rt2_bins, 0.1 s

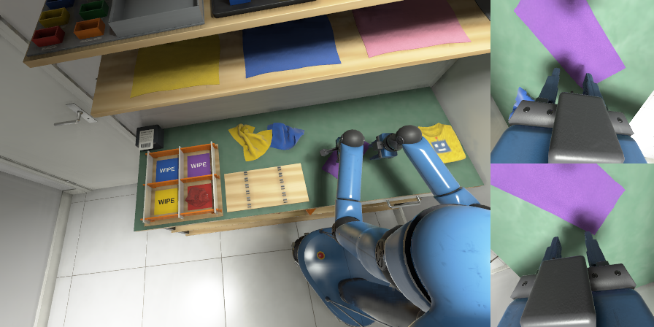R 489 -68 78, 20 7 -98, 98 -11 19, 48. L 498 81 78, 17 -10 -98, -98 10 -18, 48. Base. Camera 112 444 1044, 39 6 -92, -11 -99 -11

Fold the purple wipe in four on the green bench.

0 127 132 127 130 131 115 126 131 127 127 129 132 114 126 128 128 128
